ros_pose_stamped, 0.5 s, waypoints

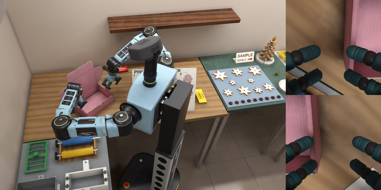R 423 -188 102, 19 -6 -98, -24 -97 1, 48, tips 19 -33 121, 19 32 120, -19 32 120, -19 -31 120. L 498 102 103, 17 -5 -98, -25 -97 1, 28, tips 19 22 109, 19 -22 109, -19 -22 109, -19 22 109. Base. Camera -310 832 1351, 29 -61 -73, -89 -46 3
right_pose: {position: {x: 0.4227, y: -0.1884, z: 0.1024}, orientation: {x: 0.987, y: -0.122, z: 0.099, w: 0.017}}
right_gripper: {position: 0.0484}
right_thumb: {thumb_x: 0.0185, thumb_y: -0.0329, thumb_z: 0.1215}
right_index: {index_x: 0.0186, index_y: 0.0316, index_z: 0.1200}
right_middle: {middle_x: -0.0186, middle_y: 0.0316, middle_z: 0.1198}
right_ring: {ring_x: -0.0186, ring_y: -0.0314, ring_z: 0.1201}
left_pose: {position: {x: 0.4979, y: 0.1019, z: 0.1031}, orientation: {x: 0.988, y: -0.125, z: 0.086, w: 0.016}}
left_gripper: {position: 0.0285}
left_thumb: {thumb_x: 0.0186, thumb_y: 0.0222, thumb_z: 0.1089}
left_index: {index_x: 0.0186, index_y: -0.0225, index_z: 0.1092}
left_middle: {middle_x: -0.0186, middle_y: -0.0223, middle_z: 0.1090}
left_ring: {ring_x: -0.0186, ring_y: 0.0221, ring_z: 0.1090}
base: {forward: 0.0000, left: 0.0000, turn_left: 0.000}

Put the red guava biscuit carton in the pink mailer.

right_pose: {position: {x: 0.4227, y: -0.1883, z: 0.1022}, orientation: {x: 0.987, y: -0.122, z: 0.099, w: 0.017}}
right_gripper: {position: 0.1117}
right_thumb: {thumb_x: 0.0185, thumb_y: -0.0660, thumb_z: 0.1313}
right_index: {index_x: 0.0186, index_y: 0.0660, index_z: 0.1310}
right_middle: {middle_x: -0.0186, middle_y: 0.0659, middle_z: 0.1309}
right_ring: {ring_x: -0.0186, ring_y: -0.0657, ring_z: 0.1312}
left_pose: {position: {x: 0.4979, y: 0.1018, z: 0.1030}, orientation: {x: 0.988, y: -0.125, z: 0.086, w: 0.016}}
left_gripper: {position: 0.0280}
left_thumb: {thumb_x: 0.0186, thumb_y: 0.0223, thumb_z: 0.1090}
left_index: {index_x: 0.0186, index_y: -0.0218, index_z: 0.1086}
left_middle: {middle_x: -0.0186, middle_y: -0.0226, middle_z: 0.1085}
left_ring: {ring_x: -0.0186, ring_y: 0.0227, ring_z: 0.1093}
base: {forward: 0.0000, left: 0.0001, turn_left: 0.000}
